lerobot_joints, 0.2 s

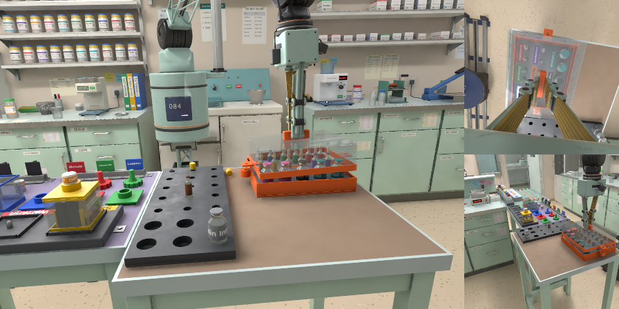R joints -25 53 91 1 34 -66, 827 372 145, 4 4 -100, 100 -1 4, 15. Torso joints 264. Base. Camera 1572 137 306, -96 8 -29, 9 100 -3
{"j1.pos": -24.7, "j2.pos": 52.5, "j3.pos": 90.6, "j4.pos": 1.5, "j5.pos": 33.8, "j6.pos": -66.2, "grip.pos": 9, "t1.pos": 263.8, "forward.pos": 0.0, "left.pos": 0.0, "turn_left.pos": 0.0}

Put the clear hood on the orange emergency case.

{"j1.pos": -24.6, "j2.pos": 52.5, "j3.pos": 91.2, "j4.pos": 1.5, "j5.pos": 33.3, "j6.pos": -66.3, "grip.pos": 5, "t1.pos": 263.9, "forward.pos": 0.0, "left.pos": -0.2, "turn_left.pos": 0.0}
